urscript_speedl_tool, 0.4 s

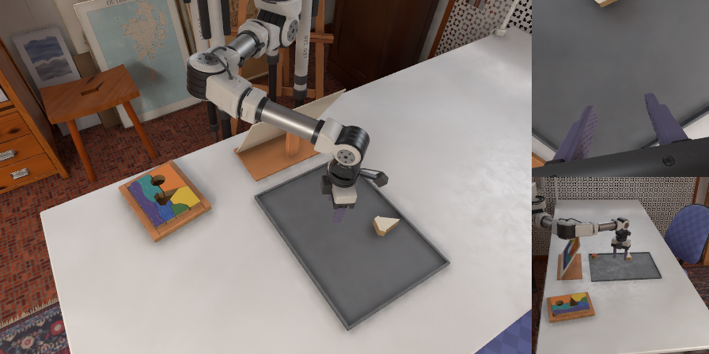R 170 765 542, -1 100 1, 4 1 -100, 57. Base. Camera 852, -1 77 64, 100 1 0

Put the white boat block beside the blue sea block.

speedl(in_tool([0.243, 0.034, 0.009, -0.02, 0.01, 0.27]), a=5)
rq_move(123)
set_base([0.000, 0.000, 0.000])
